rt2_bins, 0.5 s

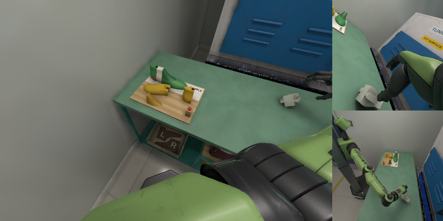R 275 -778 149, 46 -11 -88, 88 21 43, 79, tips 14 -1 124, 24 93 126, 6 94 126, -10 40 66. Base. Camera 118 -23 543, 53 -18 -83, -31 -95 0

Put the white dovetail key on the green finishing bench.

0 128 128 95 128 128 128 45 128 128 128 128 128 128 128 128 128 128 128 128 128 128 128
